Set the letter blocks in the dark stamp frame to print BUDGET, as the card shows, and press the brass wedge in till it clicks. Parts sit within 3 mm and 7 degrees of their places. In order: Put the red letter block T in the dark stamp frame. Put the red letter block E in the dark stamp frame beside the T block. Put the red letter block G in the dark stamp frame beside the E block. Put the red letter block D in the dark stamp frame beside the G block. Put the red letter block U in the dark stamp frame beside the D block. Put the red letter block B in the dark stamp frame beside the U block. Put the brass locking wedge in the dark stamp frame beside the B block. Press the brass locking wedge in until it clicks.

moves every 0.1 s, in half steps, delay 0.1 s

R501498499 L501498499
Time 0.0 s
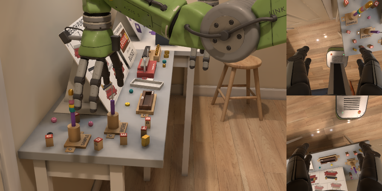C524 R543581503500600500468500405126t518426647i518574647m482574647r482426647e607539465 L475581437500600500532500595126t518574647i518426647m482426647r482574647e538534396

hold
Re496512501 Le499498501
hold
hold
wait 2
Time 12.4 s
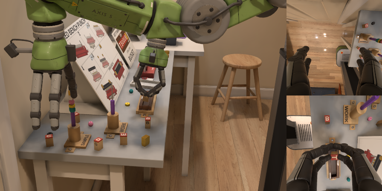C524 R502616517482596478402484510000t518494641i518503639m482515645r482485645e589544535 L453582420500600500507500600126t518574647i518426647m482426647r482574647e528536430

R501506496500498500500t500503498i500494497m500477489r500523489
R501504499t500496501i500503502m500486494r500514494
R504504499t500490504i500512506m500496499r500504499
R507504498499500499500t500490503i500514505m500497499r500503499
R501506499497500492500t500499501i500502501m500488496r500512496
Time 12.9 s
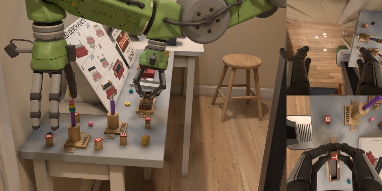C524 R502618516482596477402484509007t518487644i518510643m482516646r482484646e589545535 L453582420500600500507500600126t518574647i518426647m482426647r482574647e528536430

R494508500498500484500t500517492i500478488m500470485r500529485
R492510500498500482500t500529484i500462474m500457471r500543471
R493510499498500482500t500524485i500467476m500456469r500544469
R496508499498500487500t500516491i500478485m500461475r500540475
R499504496498500493500t500510495i500486492m500468482r500532482
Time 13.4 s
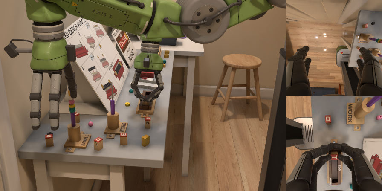C524 R501621516496597475400498509000t518493641i518503639m482514645r482485645e579546534 L453582420500600500507500600126t518574647i518426647m482426647r482574647e528536430

Rt500503498i500495498m500477489r500524489
R503500500t500496501i500504502m500486494r500514494
Rt500490504i500513506m500496499r500505499
Rt500490503i500514505m500497499r500503499
Rt500501500i500500499m500486495r500514495
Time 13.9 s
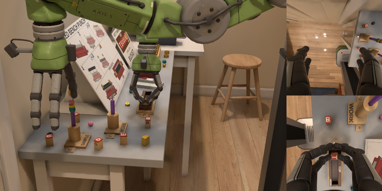C524 R501621515498597475400500509008t518486644i518510643m482516646r482485646e578546534 L453582420500600500507500600126t518574647i518426647m482426647r482574647e528536430

Rt500518491i500476486m500468483r500531483
Rt500530483i500461473m500455469r500544469
Rt500523486i500469479m500456469
Rt500514492i500481488m500463477r500537477
Rt500508496i500490495m500471485r500529485
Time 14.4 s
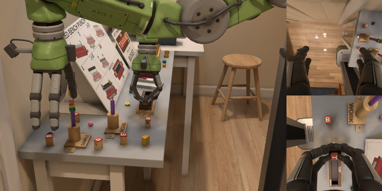C524 R501621515498597475400500509000t518493641i518503639m482515646r482485646e578546534 L453582420500600500507500600126t518574647i518426647m482426647r482574647e528536430

Rt500501499i500498500m500479491r500520491
Rt500494502i500507504m500489496r500511496
Rt500489504i500515506m500497499r500502499
Rr500503499
Rt500504499i500496498m500484494r500516494
Rt500521490i500473485m500467482r500533482
Rt500530482i500460472m500455469r500545469
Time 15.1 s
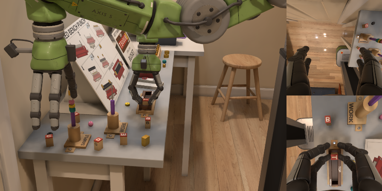C524 R501621515498597475400500509008t518487644i518511643m482515646r482485646e578546534 L453582420500600500507500600126t518574647i518426647m482426647r482574647e528536430

Rt500521487i500471479m500457470r500543470
Rt500514491i500480487m500462476r500538476
Rt500508496i500488494m500469484r500530484
Rt500502499i500497499m500478490r500522490
Rt500495502i500506503m500487495r500512495
Rt500489504i500515506m500497499r500502499
Rr500503499
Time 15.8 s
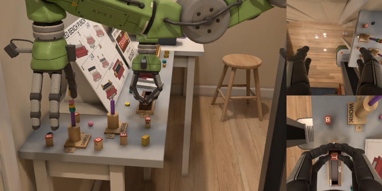C524 R501621515498597475400500509004t518488643i518508642m482516646r482484646e578546534 L453582420500600500507500600126t518574647i518426647m482426647r482574647e528536430

Rt500502499i500497499m500485494r500515494
Rt500520490i500474485m500468482r500532482
Rt500530482i500460472m500455469r500545469
Rt500522486i500470478m500456469
Rt500515492i500479487m500461476r500539476
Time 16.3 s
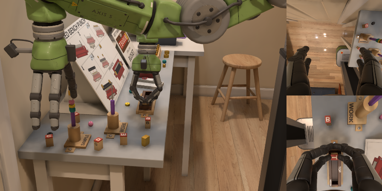C524 R501621515498597475400500509000t518493640i518503639m482515645r482486645e578546534 L453582420500600500507500600126t518574647i518426647m482426647r482574647e528536430

Rt500509495i500487493m500469482r500531483
Rt500505498i500493497m500474487r500526488
Rt500499500i500500499m500481492r500519492 L501486501
Rt500486503i500515505m500497498r500502498 L501470501
Rt500476505i500527507m500511501r500489501 L501458501
R500496500i500526507m500513501r500487501 L503454500
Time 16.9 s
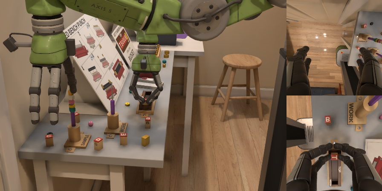C524 R501621515498597475400500509019t518480644i518515644m482517646r482483645e578546534 L453576420500600500507500600126t518574647i518426647m482426647r482574647e528533430

R501484499t500489502i500516503m500514501r500486501 L503458500
R503472497i500506501m500507501r500493501 L501468501
R504472484t500501500i500501500m500502500r500498500 L501482501
R505480466499498499500i500499500r500501500
R509490445497494500500m500499500
